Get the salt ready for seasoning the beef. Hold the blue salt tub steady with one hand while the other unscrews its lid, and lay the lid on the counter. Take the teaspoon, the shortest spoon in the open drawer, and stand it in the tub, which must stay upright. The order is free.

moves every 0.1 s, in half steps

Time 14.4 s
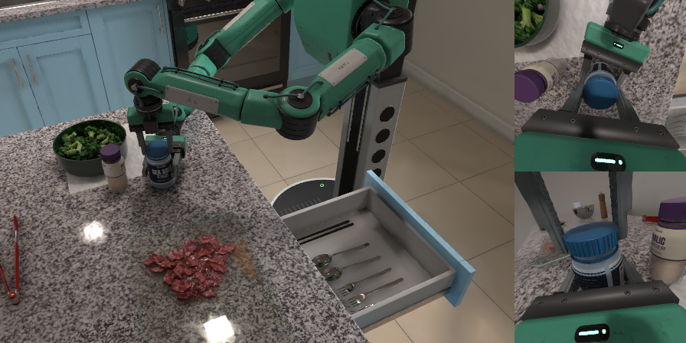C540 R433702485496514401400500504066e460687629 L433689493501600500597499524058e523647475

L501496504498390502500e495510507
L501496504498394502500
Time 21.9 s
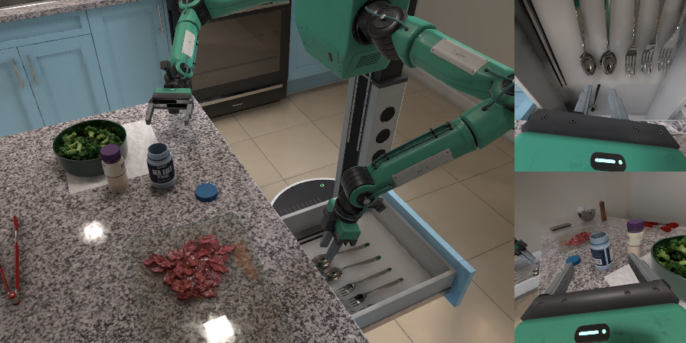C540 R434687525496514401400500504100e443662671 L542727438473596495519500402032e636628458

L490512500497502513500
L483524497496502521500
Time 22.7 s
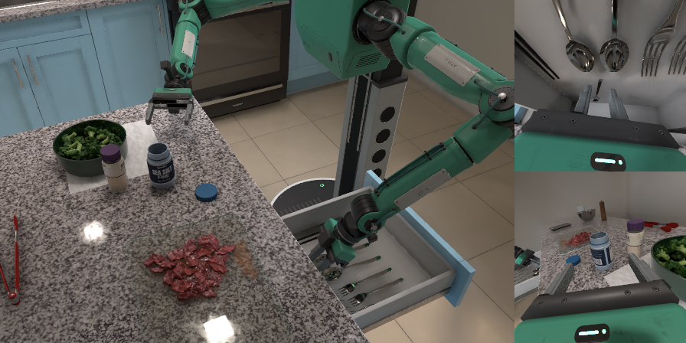C540 R434687525496514401400500504100e443662671 L531740435440579490516500401032e631634455

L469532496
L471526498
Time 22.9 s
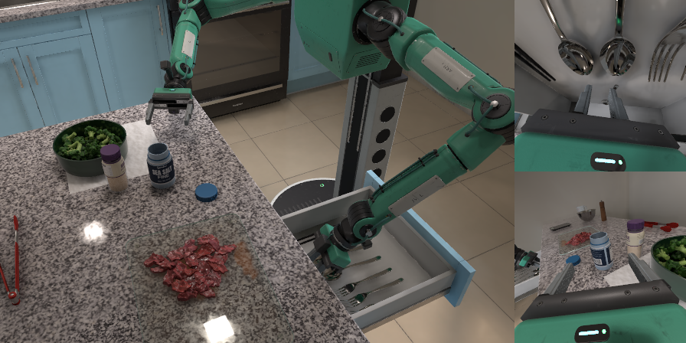C540 R434687525496514401400500504100e443662671 L528744434438578490517500401032e628637454

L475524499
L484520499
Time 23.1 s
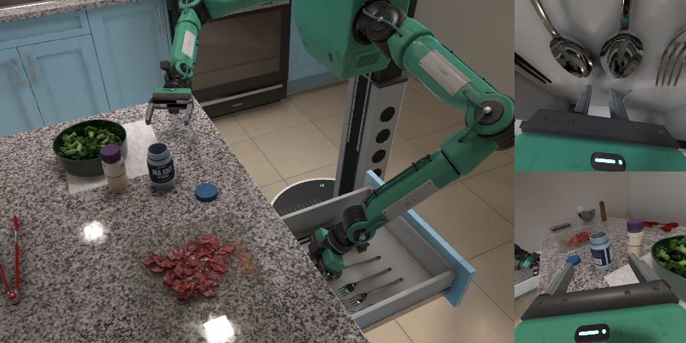C540 R434687525496514401400500504100e443662671 L525747434438578490517500401032e625640453

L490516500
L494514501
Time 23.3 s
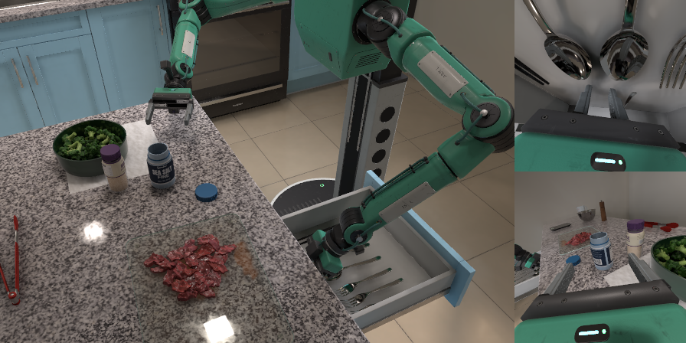C540 R435687525496514401400500504100e443662671 L524747434438578489517500401032e624641453

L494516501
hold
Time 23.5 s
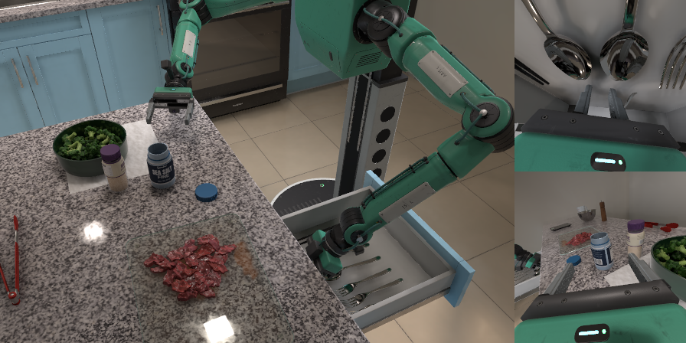C540 R435687525496514401400500504100e443662671 L524747433438577489517500401031e624641453

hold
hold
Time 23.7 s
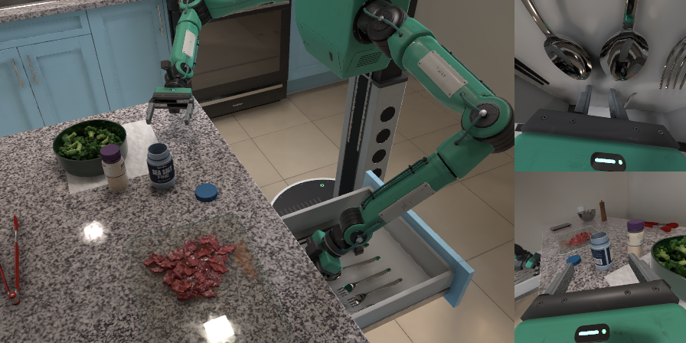C540 R435687525496514401400500504100e443663671 L523747433438577489517500401031e624642453

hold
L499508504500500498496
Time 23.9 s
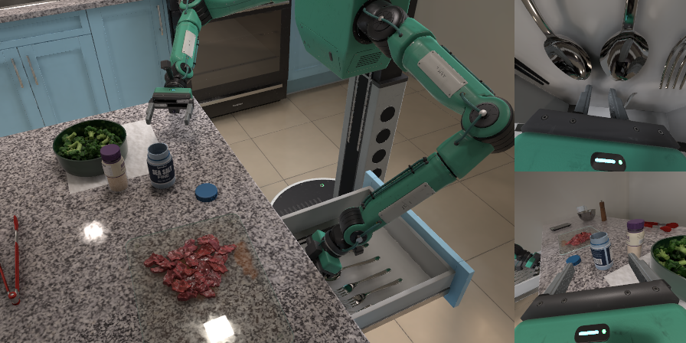C540 R435687525496514401400500504100e443663671 L523747433438577489517500401031e624642453

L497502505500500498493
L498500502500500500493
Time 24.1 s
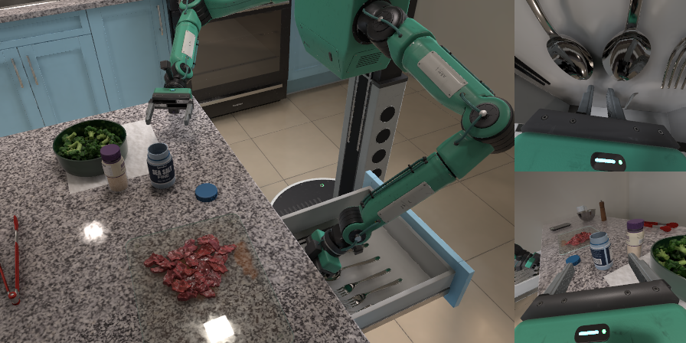C540 R434687525496514401400500504100e443663671 L523747434438578489517500401020e624642453

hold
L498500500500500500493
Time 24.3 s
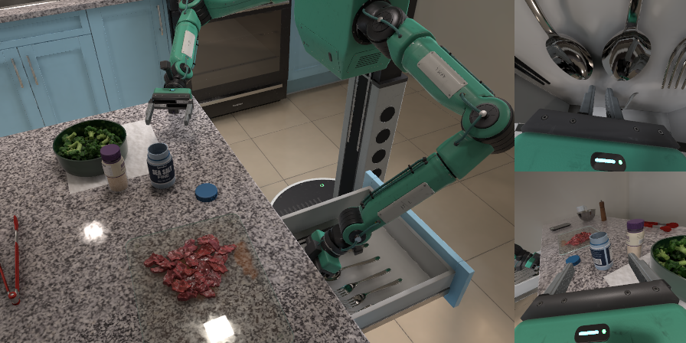C540 R434687525496514401400500504100e443662671 L523747433438577489517500401013e624641453

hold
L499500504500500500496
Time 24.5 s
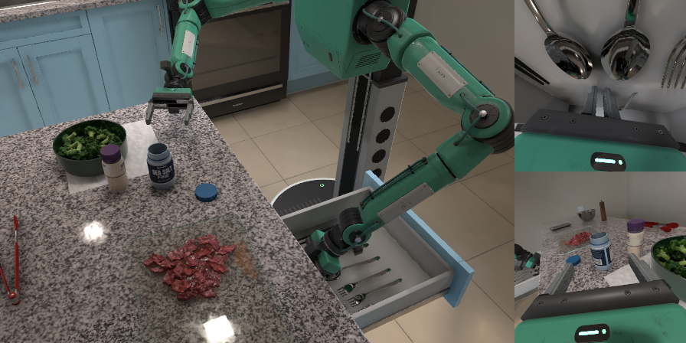C540 R434687525496514401400500504100e443662671 L523747433438578489517500401008e624641453

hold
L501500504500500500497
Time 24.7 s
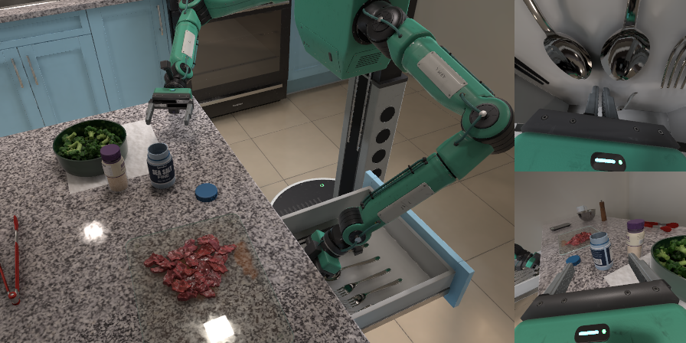C540 R434687525496514401400500504100e443662671 L523747433438578489517500401000e624641453

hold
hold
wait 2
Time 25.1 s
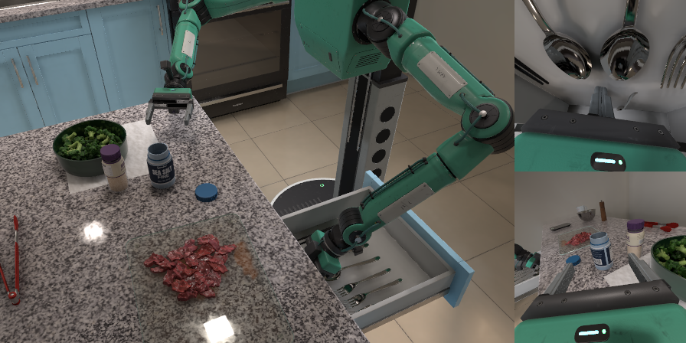C540 R434687525496514401400500504100e443662671 L523747433438578489517500401000e624641453

L505494503500500502508
L513486502501498504518
